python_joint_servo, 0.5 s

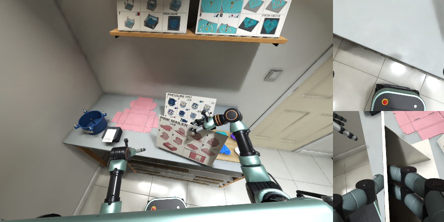R joints 9 22 102 68 -89 44, 499 -174 1104, 19 73 -66, 88 -42 -21, 0, tips 0 -11 143, 12 3 145, -12 2 144. L joints -14 -7 108 -5 -70 96, 439 206 928, 41 -1 -91, 13 -99 7, 126, tips 0 75 145, 12 -74 147, -12 -74 147. Torso joints 916. Base. Head -3 48. Camera 132 -5 1676, 67 -3 -75, -5 -100 0
right.servo_j([0.158, 0.383, 1.780, 1.195, -1.562, 0.765])
right.gripper.move(0.000)
right.move_thumb(0.000, -0.011, 0.143)
right.move_index(0.012, 0.003, 0.145)
right.move_middle(-0.012, 0.002, 0.144)
left.servo_j([-0.237, -0.116, 1.883, -0.088, -1.220, 1.678])
left.gripper.move(0.126)
left.move_thumb(0.000, 0.075, 0.145)
left.move_index(0.012, -0.074, 0.147)
left.move_middle(-0.012, -0.074, 0.147)
torso.move(0.916)
base.move(0.000, 0.000, 0.000)
head.move(-0.051, 0.839)

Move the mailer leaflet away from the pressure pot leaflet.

right.servo_j([-0.139, 0.526, 2.090, 1.082, -1.197, 1.166])
right.move_thumb(0.000, 0.011, 0.131)
right.move_index(0.012, -0.016, 0.134)
right.move_middle(-0.012, -0.016, 0.133)
left.servo_j([-0.235, -0.116, 1.881, -0.089, -1.219, 1.678])
